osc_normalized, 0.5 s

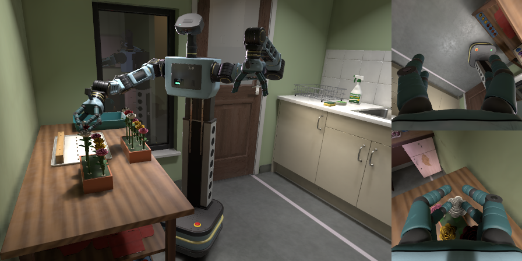R 785 -111 274, 78 28 -56, 34 -94 0, 18, tips 19 -17 131, 19 17 131, -19 17 131, -19 -17 131. L 406 451 417, 0 0 -100, 0 -100 0, 112, tips 19 66 131, 19 -66 131, -19 -66 131, -19 66 131. Base. Camera 1536 712 578, -87 -39 -29, -42 91 3

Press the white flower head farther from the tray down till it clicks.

[-0.004, -0.006, -0.013, 0.000, 0.000, 0.000, 0.68, 0.000, 0.000, 0.000, 0.000, 0.000, 0.000, 0.000, 0.000, 0.000, 0.000, 0.000, 0.000, -0.003, 0.001, 0.001, 0.000, 0.000, 0.000, -1.00, 0.000, 0.000, 0.000, 0.000, 0.000, 0.000, 0.000, 0.000, 0.000, 0.000, 0.000, 0.000, 0.000, 0.000, 0.000]
